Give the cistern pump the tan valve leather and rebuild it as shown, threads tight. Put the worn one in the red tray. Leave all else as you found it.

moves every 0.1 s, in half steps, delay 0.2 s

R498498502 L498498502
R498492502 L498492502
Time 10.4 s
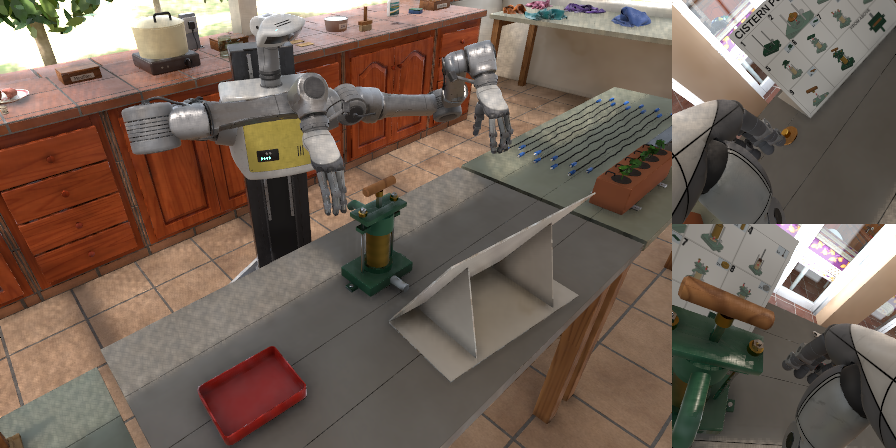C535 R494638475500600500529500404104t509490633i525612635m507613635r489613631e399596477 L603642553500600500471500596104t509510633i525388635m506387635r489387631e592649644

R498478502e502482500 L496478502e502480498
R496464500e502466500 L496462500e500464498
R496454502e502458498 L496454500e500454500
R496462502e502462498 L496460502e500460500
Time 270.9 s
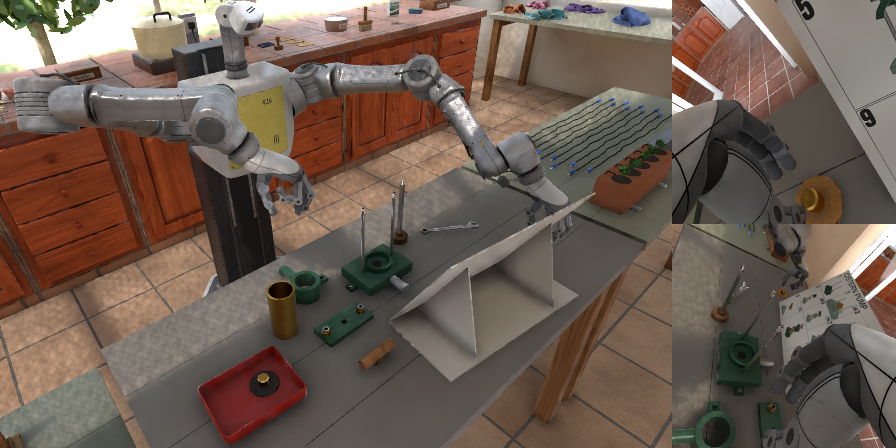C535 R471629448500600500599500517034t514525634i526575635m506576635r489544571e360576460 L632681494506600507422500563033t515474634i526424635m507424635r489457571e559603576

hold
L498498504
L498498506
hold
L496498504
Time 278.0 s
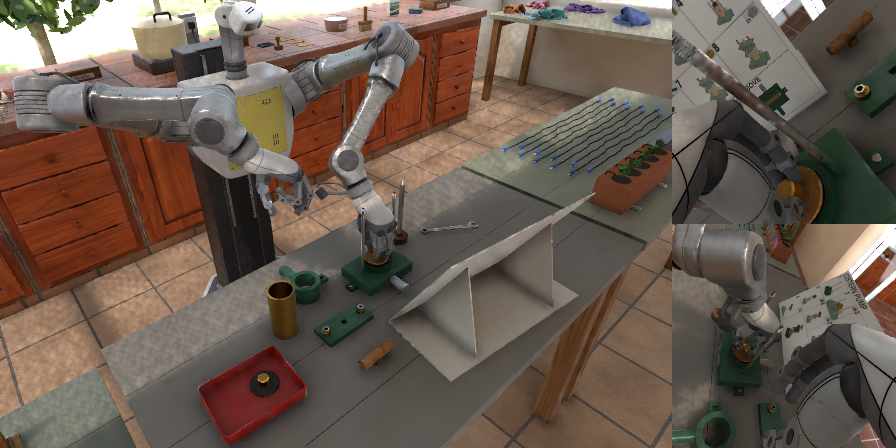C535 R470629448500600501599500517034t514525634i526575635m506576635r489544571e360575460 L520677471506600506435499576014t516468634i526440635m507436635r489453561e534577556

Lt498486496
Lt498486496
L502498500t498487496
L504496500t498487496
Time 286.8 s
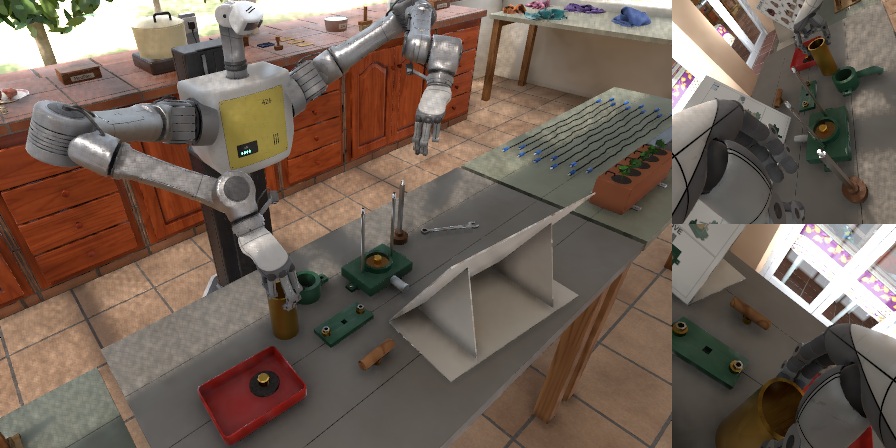C535 R467667425500600500564500423051t513517634i526584635m506584635r489544568e366588454 L552629518500600500533500594027t515471634i526428635m507428635r489456571e556568628

R500496502t503536490r500501497
R500490502t503536490r500501497
R500470506t503536490r500501497
R505448514t503536490r500501497
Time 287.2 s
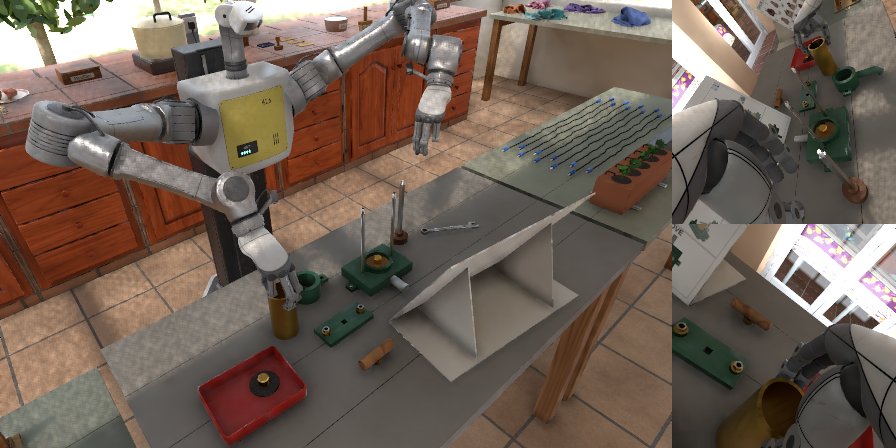C535 R467667425500600500565500424051t513517634i526584635m507584635r489544565e365588454 L552629518500600500533500594027t515471634i526428635m507428635r489456571e556568628

R517428537t503536490
R533418564t503536490r500501499e527458512
R545424585t503536490r500501499e543456511
R551438594t503537490e555458510
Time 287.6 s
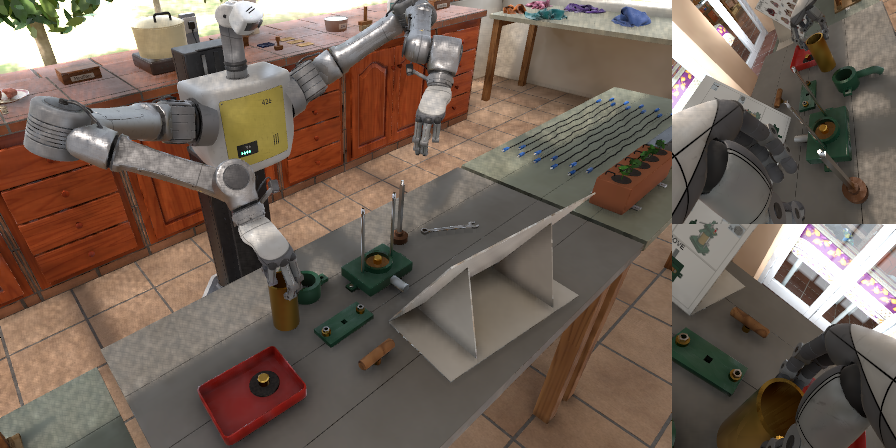C535 R468660428500600500565500424051t513517634i526584635m507584635r489545561e365584455 L552629518500600500533500594027t515471634i526428635m507428635r489456571e556568628

R554452598t503536490e565464507
R554458600t503536490e571464511
R552460602t503536490e575462514
R552458602t503537490e578460518
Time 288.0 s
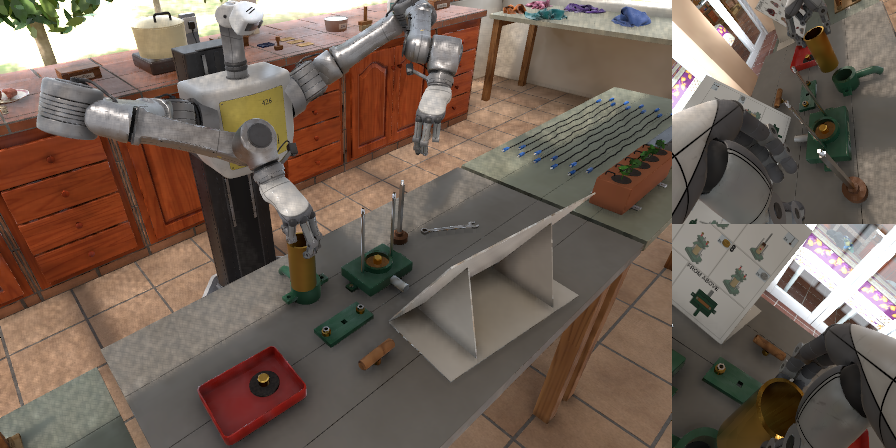C535 R479648445500600500565500424051t513517634i526583635m507584635r489546560e374576457 L552629518500600500533500594027t515471634i526428635m507428635r489456571e555568628

R552460602t503537490e580460522
R552466600t503537490e582466526
R550494596500500500500t503536490e590480525
R551524590t503537490e598496521
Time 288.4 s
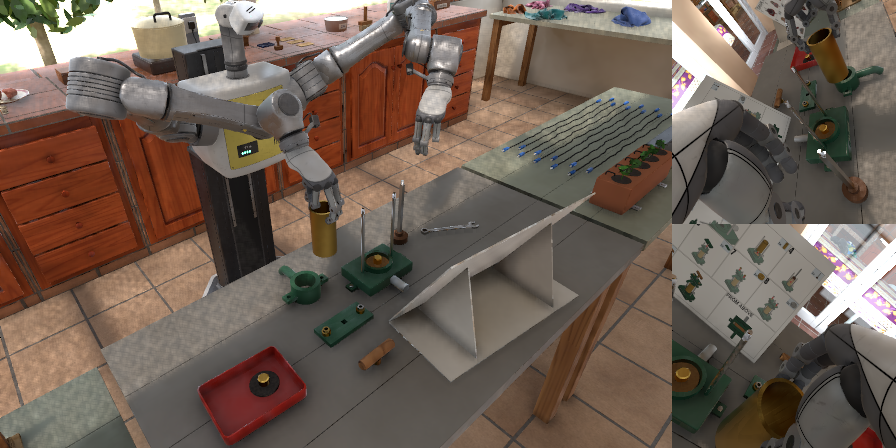C535 R490641466500600500565500424051t513517634i526583635m507584635r489546560e389568460 L552629518500600500533500594027t515471634i526428635m507428635r489456571e556568628

R556546572t503536490e602514516
R564548545t503537490e595526513
R566532497t503537490e569530505
R565514455t503537490e544530499
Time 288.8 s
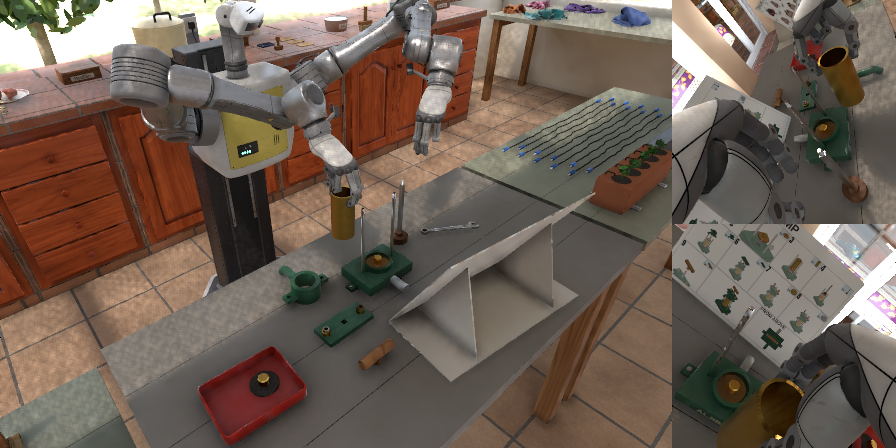C535 R502645484500600499564500424051t513517634i526583635m507584635r489546560e409566465 L553629518500600500533500594027t515471634i526428635m507428635r489456571e555568628

R561500431t503537490e528528494
R553500430t503537490e524528494
R536510449t502537490e520526494
R516520473t502537490e515526493
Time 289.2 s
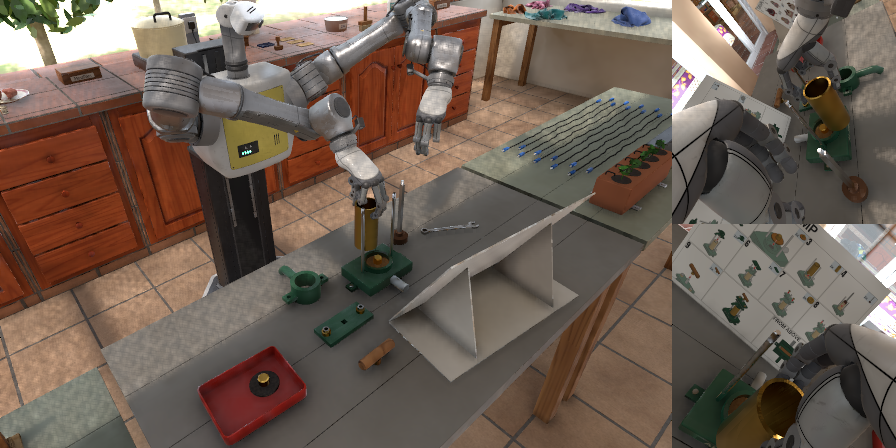C535 R516650479499600500564501424051t513517634i526583635m507584635r489546560e420571465 L553629518500600500533500594027t515471634i526428635m507428635r489456571e555568628

R503512490t502537490e508518493
Rt502537490e504510498
Rt502537490
Rt502537490
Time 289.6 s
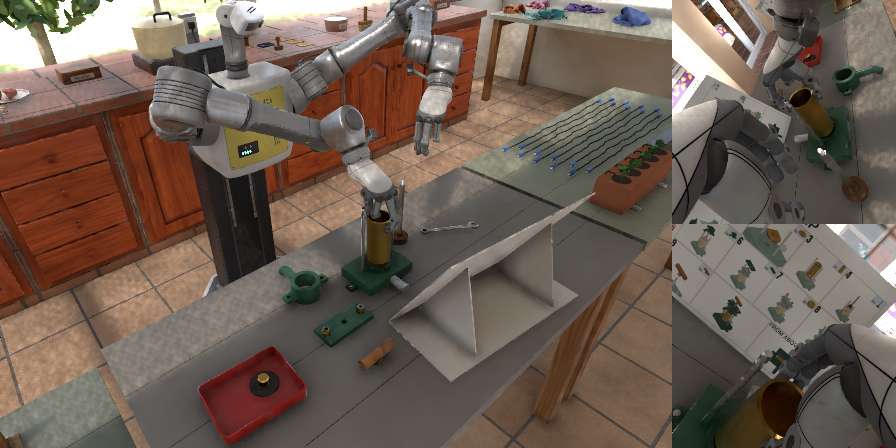C535 R522654472499600500565500424051t513517634i526583635m507584635r489546560e423575464 L553629518500600500533500594027t515471634i526428635m507428635r489456571e555568628

Rt502537490
Rt502537490
R496494498t502537490
R494494498t502537490
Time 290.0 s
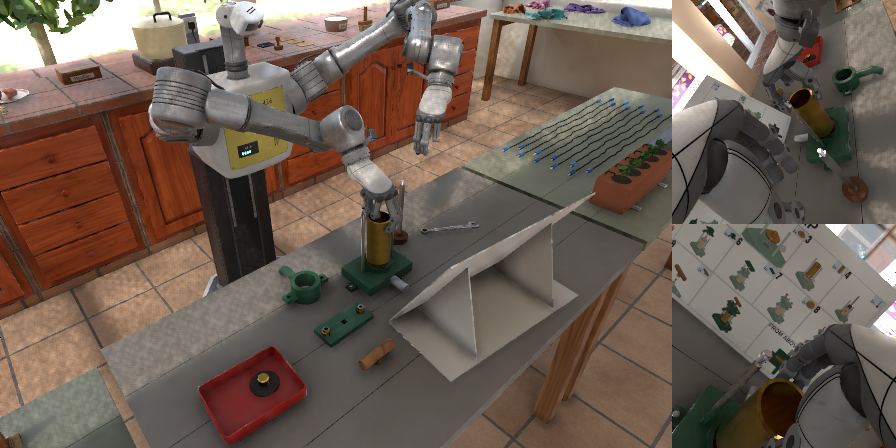C535 R521654472500600500565500424051t513517634i526583635m507584635r489546560e423576464 L553629518500600500533500594027t515471634i526428635m507428635r489456571e555568628

Rt502537490
Rt502537490
Rt502537490
Rt502537490
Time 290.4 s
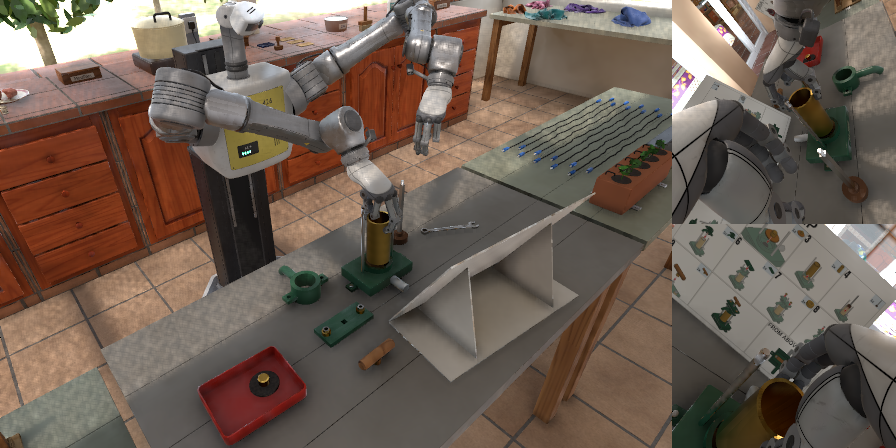C535 R521654471500600500565500424051t513517634i526583635m507584635r489546560e422576464 L553629518500600500533500594027t515471634i526428635m507428635r489456571e555568628

R496496502t502537490
R496500502t502537490
R494506502t502537490
R496508502t502537490
R496510502t502537490
R496510500t502537490
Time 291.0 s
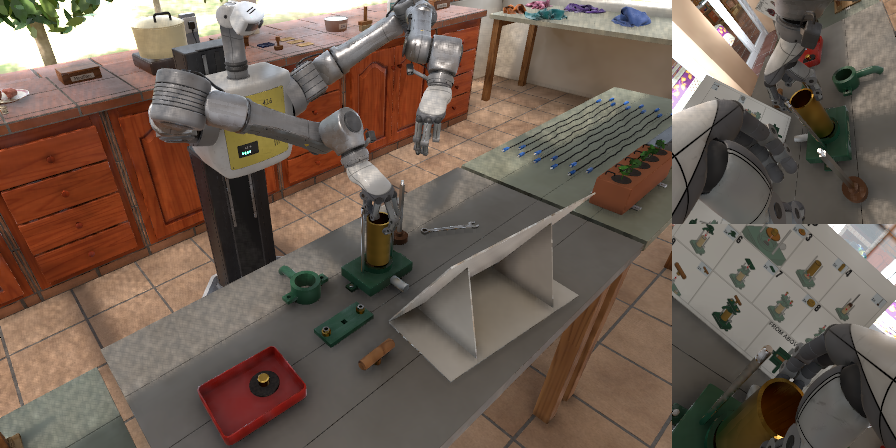C535 R521655471500600500565500424051t513517634i526583635m507584635r489546560e423576464 L553629518500600500533500594027t515471634i526428635m507428635r489456571e555568628

R496508500t502537490
Rt502537490
Rt502537490
Rt502537490
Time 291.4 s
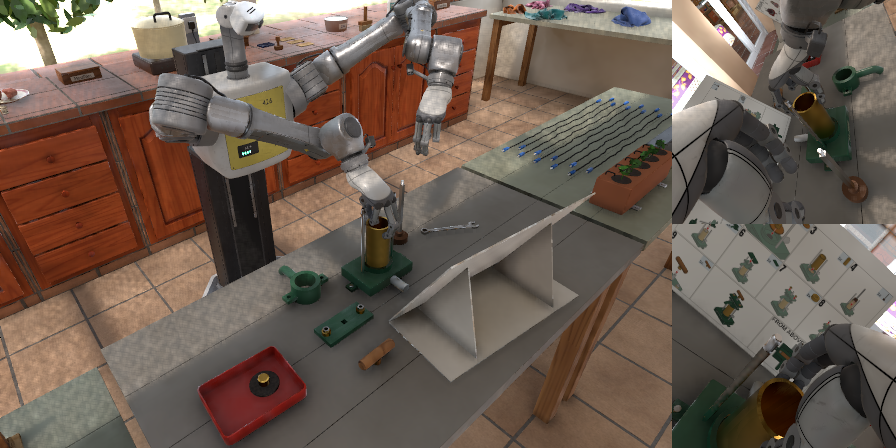C535 R521659471500600500565500424051t513517634i526583635m507584635r489546560e423578463 L553629518500600500533500594027t515471634i526428635m507428635r489456571e555568628

Rt502537490
Rt502537490
Rt502537490 Li500499500
Rt502537490 Lt499504501i499494502m499504497
Rt502537490 Lt497516502i497481503m499517485
Rt502537490 Lt495529501i495472501m499523467
Rt502537490 Lt495533498i492468497m500519456
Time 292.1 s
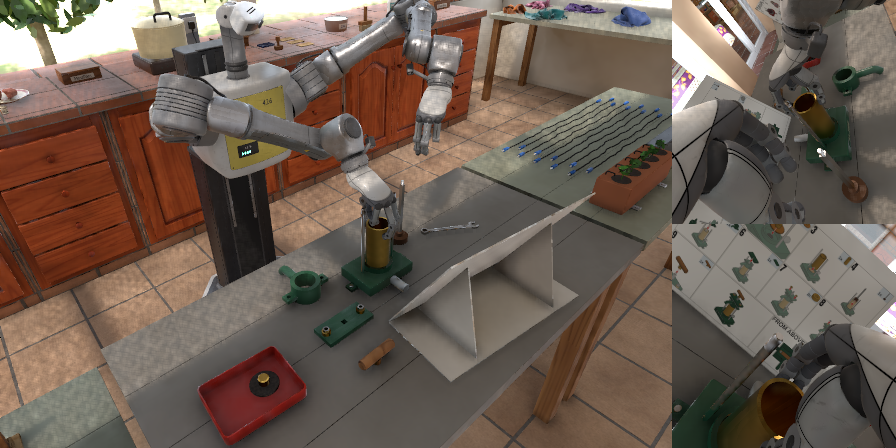C535 R521659472500600500565500424051t513517634i526583635m507584635r489546560e423578463 L553629518500600500533500594029t515473635i525424637m506430633r489456571e555568628

Rt502537490 Lt496524497i494478496m501508463
Rt502537490 Li496489497m501502482
Rt502537490 Lm501501493
Rt502537490 Lm500500497
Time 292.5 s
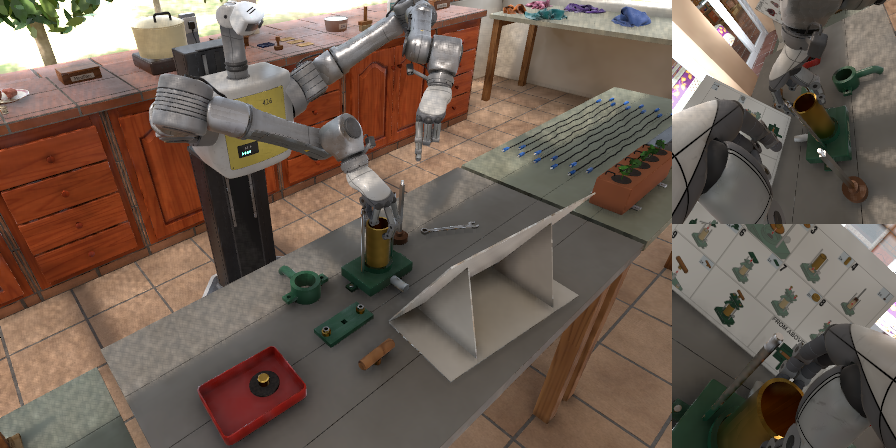C535 R521659472500600500565500424051t513517634i526583635m507584635r489546560e423578463 L553629518500600500533500594070t509508634i517389635m506453585r489456571e555568628

Rt502537490
R496498500t501525495i498487498m500488497 L496500500500496500500t501496500i500507501
R496498500500498500500t500506500i500497500m500497500 L490504497500486500500t501492500i500511501e493486492
Rt500499500i500501500m500501500 L485508491500476498500t502490501i500512501e487476491
R496498502500500500500 L483510487500472498500t502490500i500511500e485474487
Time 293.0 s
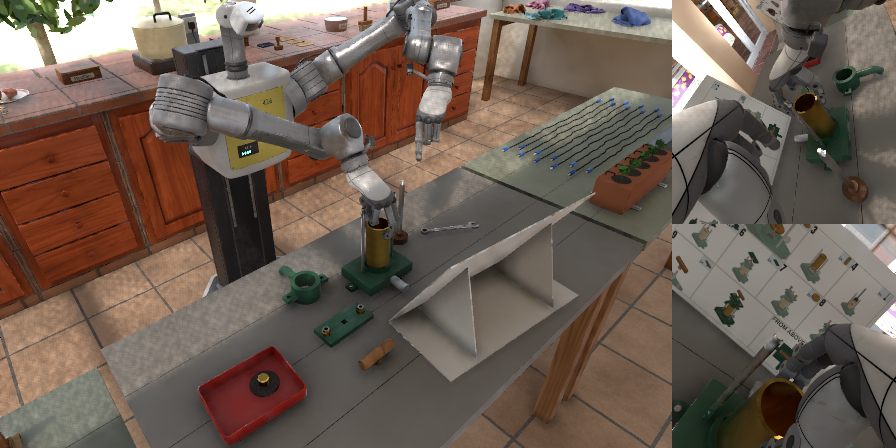C535 R521659472500600500565500424051t513517634i526584635m507584635r489546560e423579463 L553630518500600500532500595071t509509633i517390635m507453581r489456571e555568628

R498492502i500501500m500501500 L483512487500472498500t502490500i500510500
R500470502t500499500e499482508 L483512489500472500500t502489500i500511500
R493454509t499497500i500503500m500503500e491470511 L483512489498472500500t502489500i500511500
R469452535t499493500i500507500m500507500r500498504e481466510 L483510489498470498500t502489500i500511500
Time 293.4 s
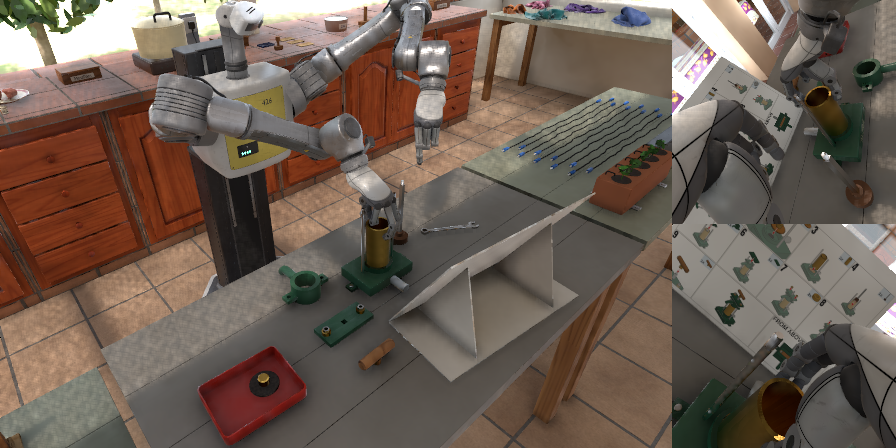C535 R521658472500600500565500424055t513515634i527586636m507586636r489546560e423578463 L550632516500600500515500599050t511496634i517406635m506453581r489456571e552563626

R448458554t499492499i499509500m500510499r500497507e473466508 L481512489500470498500t502489500i500511500e494490480
R438454557500498500500t499492500i499509500m500509500r500498508e462462507 L481510489500472500500t502491500i500510500e505502482
R441440545500492500500t499496500i499505500m500505500r500499506e450460506 L483512489498472500500t501493500i499505500
R453422514502486502500i500502500m500501500r500500504e436460503 L485512489498472500500t501493500i499504500
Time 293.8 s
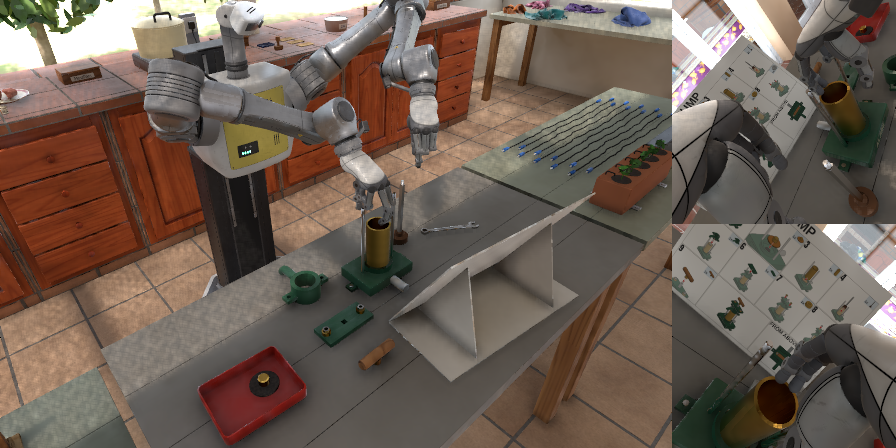C535 R516650478500600499565499424068t512509634i526592636m507593636r489544564e419571465 L547635513500600500494500600030t513483634i517419635m507453581r489456571e549559624

R461418485502478502500r500500503e426470498 L483512487500470500500t499501500i500504499m500500499
R457440463502470502500 L483512487500470500500i500501500
R450470456500466500500 L483512487500470498500t500500501i500501500
R448488452500464500500 L485512487500472498500t500499500i500499500m500500501
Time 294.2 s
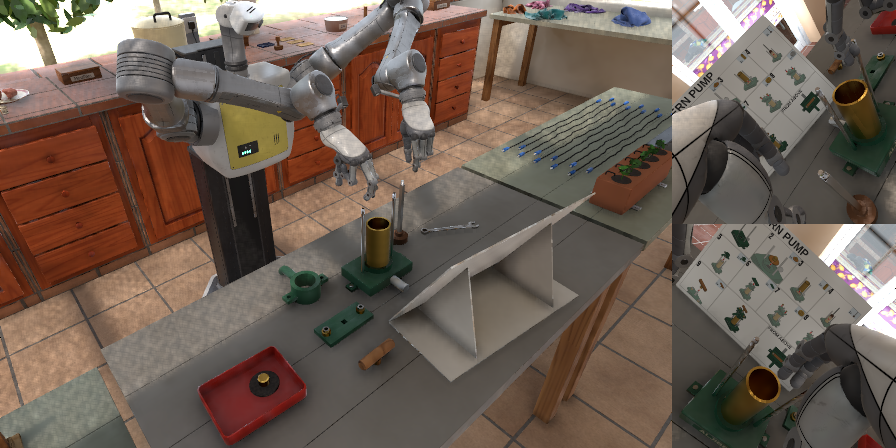C535 R506635482500600500572500430077t511505634i526597636m507597635r489543570e406563466 L544638511500600500473500596019t514475634i516426635m507453580r489456571e549558620

R448492452500462500500t500501500 L485512487500472500500t501493499i501506499m500500499r500500499
R448494454500462500500 L485512489500472500500t501497500i500501500m500500501r500500501
R448494454500462500500e425520490 L483512491500472500500t500498500i500501500
R448494456502462500500e431516495 L483512491500470500500t500494499i500505499m500500499r500500499
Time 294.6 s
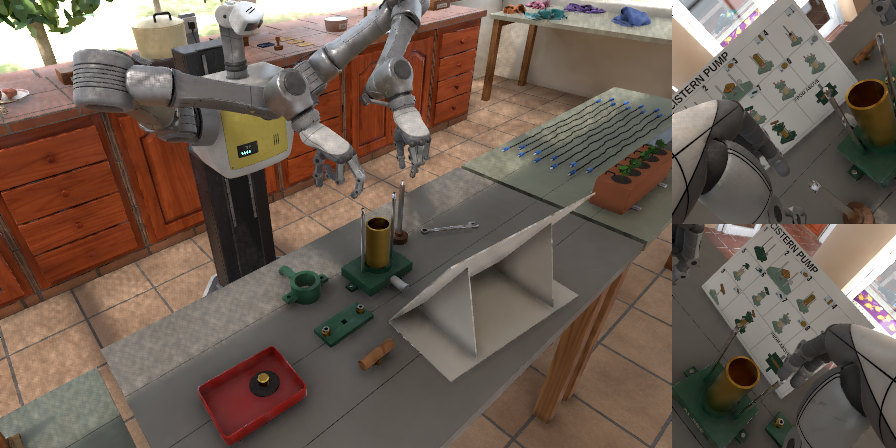C535 R496631472500600500587500451076t511505634i526597636m507597635r489543571e388567461 L542641508500600500454500589019t514475634i517427635m507453580r489456571e549558613

R448492454502462500500 L485510491500474500500t500499500i499499500m500499500r501500500
R450494454500464500500 L492506495500486498500r501500500
R450492456500462500500 Lm500500501r500500501
R451494458500462502500
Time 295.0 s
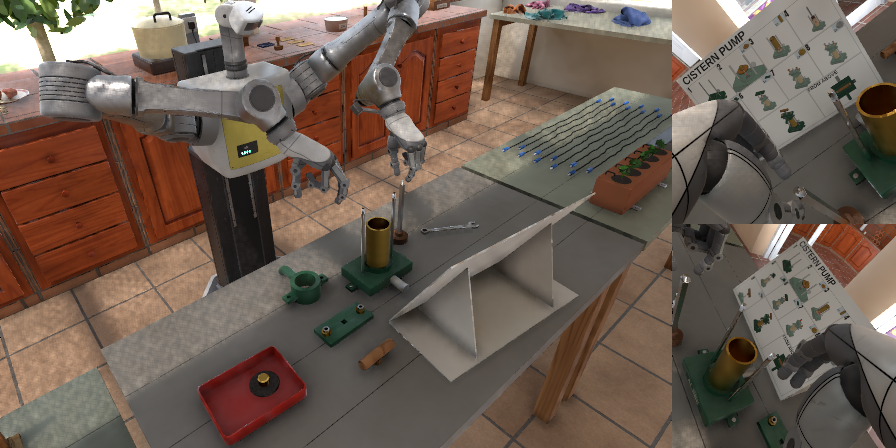C535 R486630463500600500597500477076t511505634i526597636m507597635r489543571e372571460 L538643506500600500437500578012t515470633i517430635m507453579r489456571e547557605

R451492458500462500500 Lt500501500
R453494458500464500500
R459494463500470502500
R476496480498482502500
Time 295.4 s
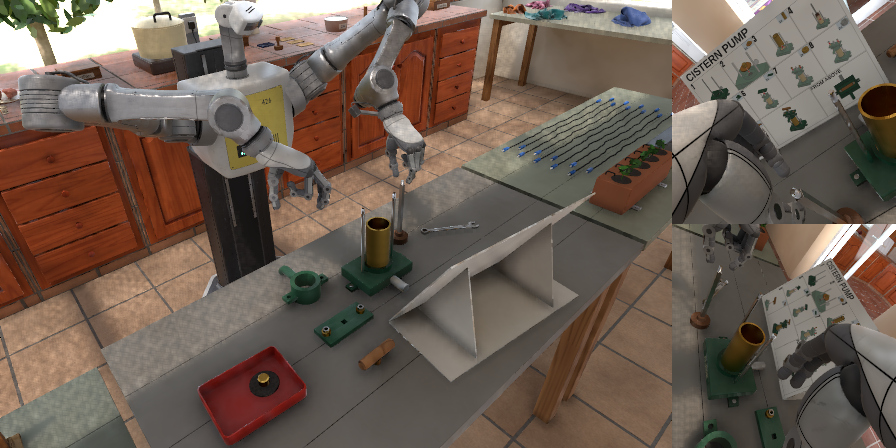C535 R475629453501600500600499504076t511505634i526597636m507597635r489543571e362576460 L538644506501600500436500576016t515472634i516427635m507453580r489456571e547557604

hold
hold
hold
hold
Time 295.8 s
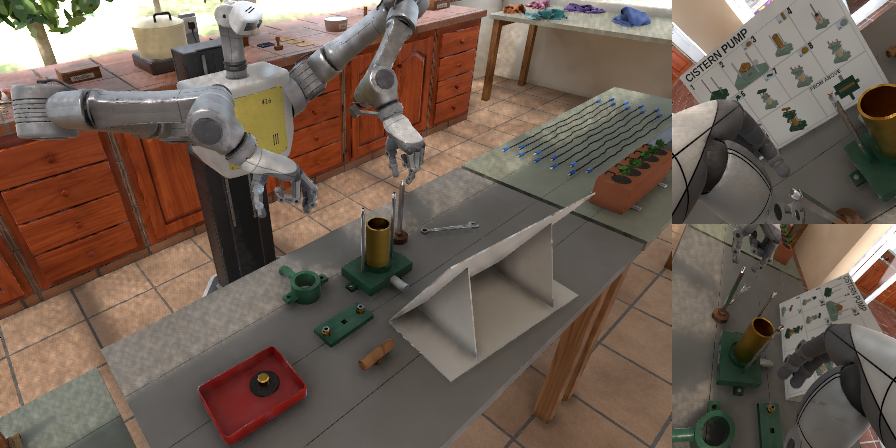C535 R470629448501600500598499518076t511505634i526597636m507597635r489543571e359579459 L538644505501600500436500577016t515472634i516427635m507453580r489456571e547557604

hold
R500500502
R502500504
hold
hold
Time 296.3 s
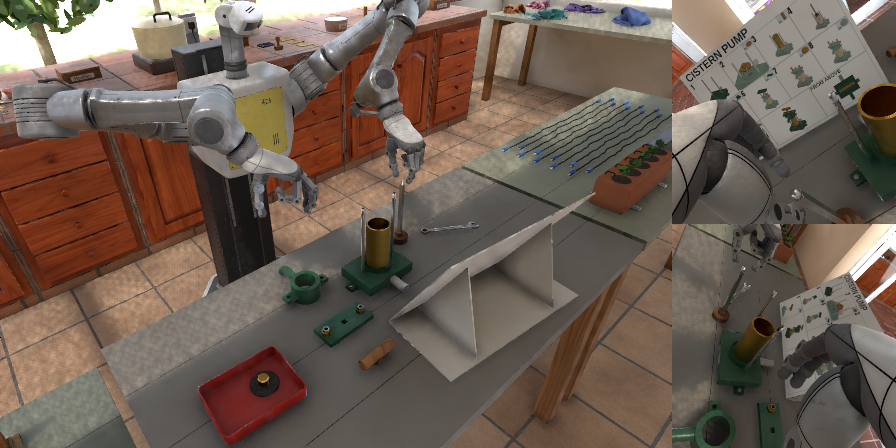C535 R470629448500600500598500518076t511505634i526597636m507597635r489543571e360578459 L538644506501600500436500577016t515472634i516427635m507453580r489456571e547557604

hold
L502516504498498502500
L504532504
R500498502 L504538504
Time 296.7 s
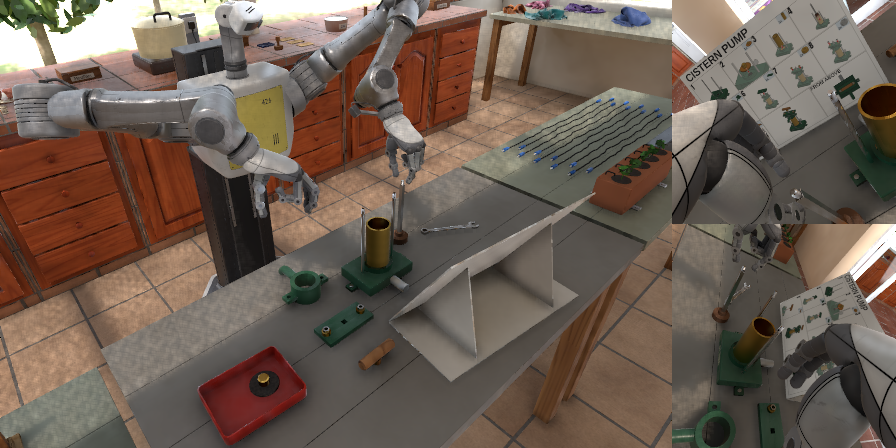C535 R470629448500600500598500518076t511505634i526597636m507597635r489543571e360578459 L538644506501600500436500577016t515472634i516427635m507453580r489456571e547557604

L502530502e507514485
L498518502
hold
hold
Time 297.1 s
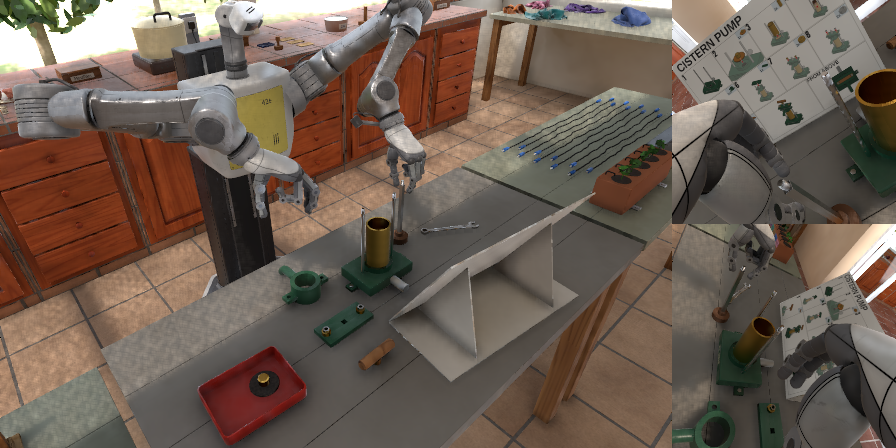C535 R470629448500600500598500518076t511505634i526597636m507597635r489543571e360579459 L539651506500600500435500576016t515472634i516427635m507453580r489456571e549560602

hold
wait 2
L500498504
L502496504
hold
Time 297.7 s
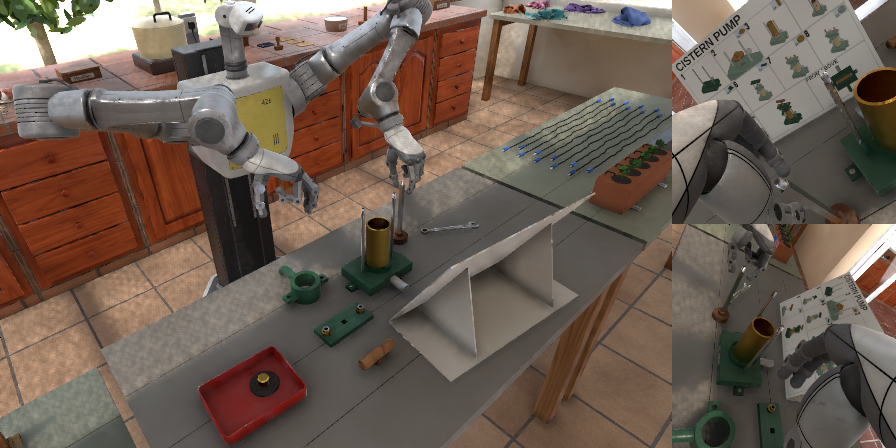C535 R470629448500600500598500518076t511505634i526597636m507597635r489543571e360579459 L539651506500600500435500576016t515472634i516427635m507453580r489456571e549560602

L500498502
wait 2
Lt500497500i500502500
L500498502500498500500t501496500i500504500
L500498502500500500500
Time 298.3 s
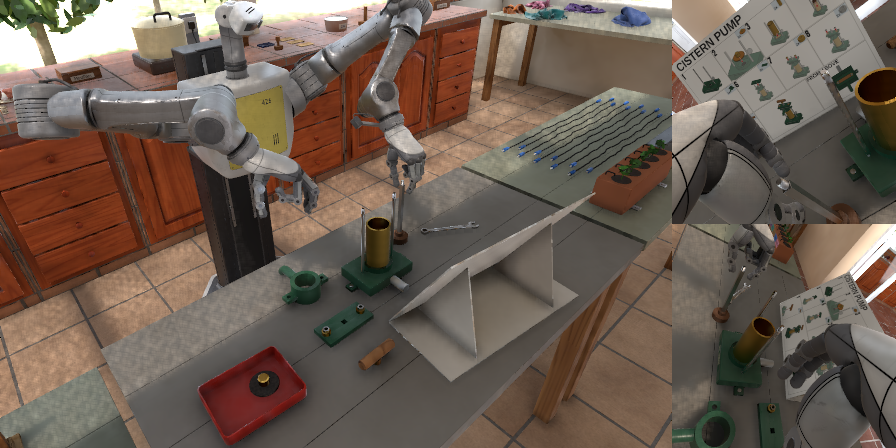C535 R470629448500600500598500518076t511505634i526597636m507597635r489543571e360579459 L539651506500600500435500576016t515472634i516427635m507453580r489456571e549560602

L498498502500502500500t500496500i500504500
Li500504500
L500498502500498500500t500497500i500504500
L500498502500500500500t500497500i500504500
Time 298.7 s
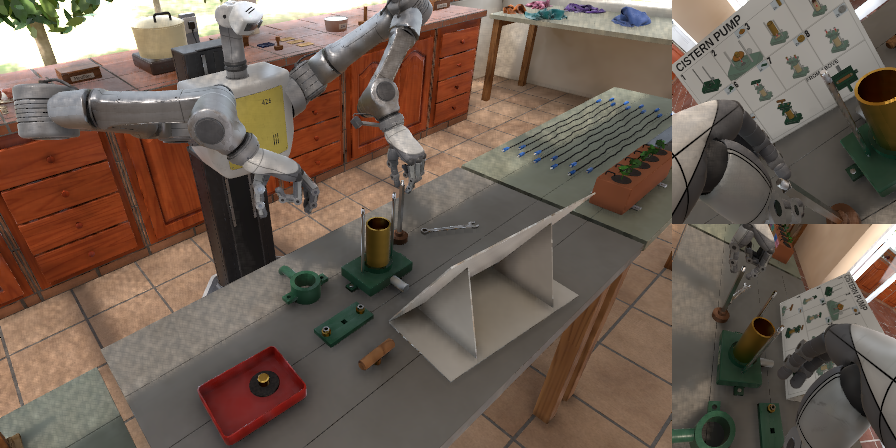C535 R470629448500600500598500518076t511505634i526597636m507597635r489543571e360579459 L539651506500600500435500576009t516467634i516431635m507453580r489456571e549560602

Lt501497500i501504500
Lt501497500i501505500
L498498502500498500500t501497500i501505500
L498498502500500500500t500497500i500504500
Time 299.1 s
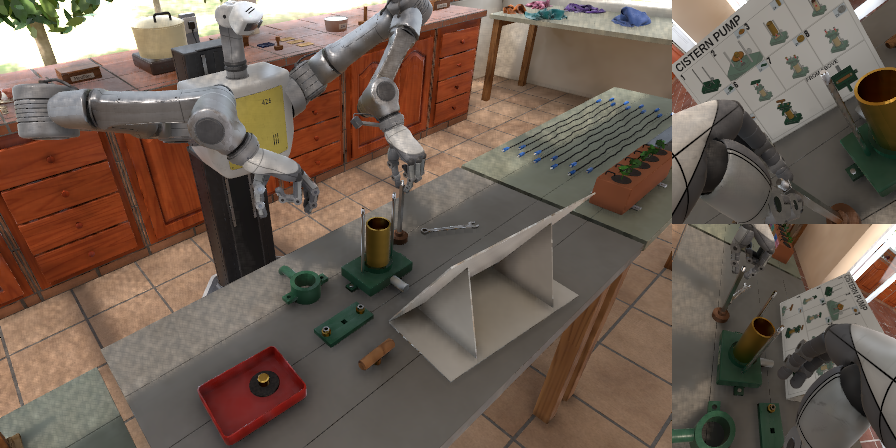C535 R470629448500600500598500518076t511505634i526597636m507597635r489543571e360579459 L539651506500600500435500576003t516464634i517436635m507453580r489456571e549560602

Lt500499500i499500500
Lt501489496i502512495m500500499r500500499
Lt503476491i505524489m500500497r500500497
L500496502t504467484i507533482m500500496
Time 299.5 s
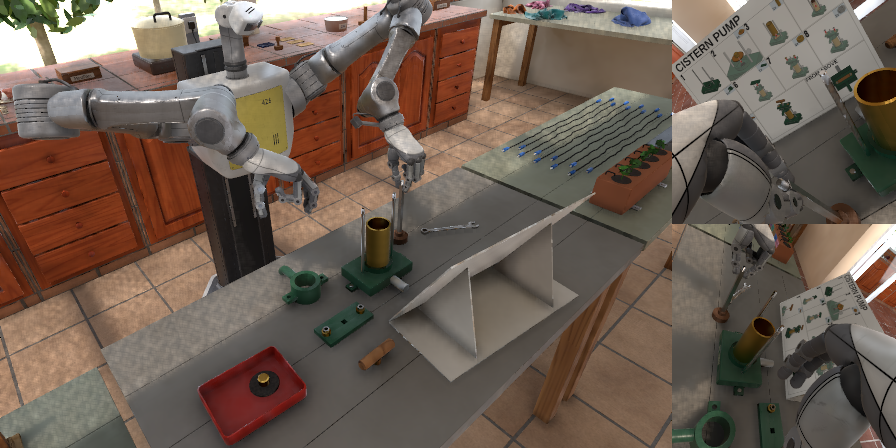C535 R470629448500600500598500518076t511505634i526597636m507597635r489543571e360579459 L539651506500600500435500576001t516463634i517438636m507453580r489456571e549560602

L500490502t503468485i506531483r500500497
L498470502t503468485m500500497r500500497
L496450500t503468485i506531483m500500497r500500497
L493422490t503469485m500500497r500500497
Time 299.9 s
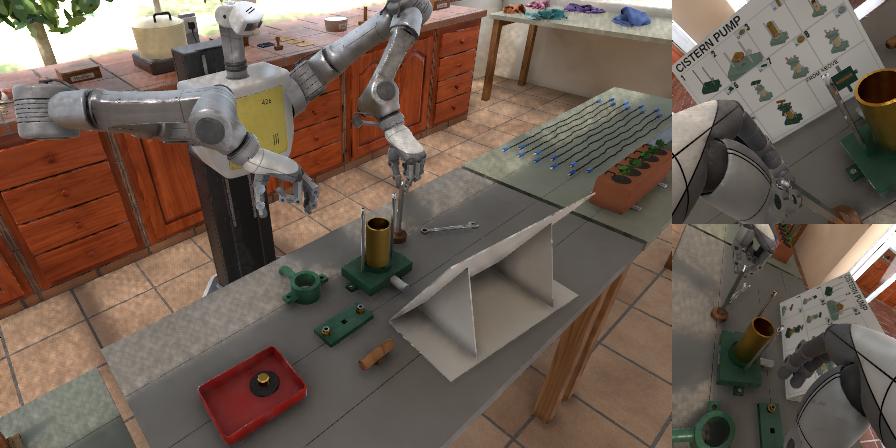C535 R470629448500600500598500518076t511505634i526597636m507597635r489543571e360579459 L539650506500600500435500576000t517460633i518441635m507453576r489456568e549560602

L488404479500498500500t504469485m500500497r500499497e460452499
L484392471t504469485m500500497r500499497e453448492
L482390469t503469485m500500497r500499497e455454489
L482388469t503469485m500500497r500499497e459462487
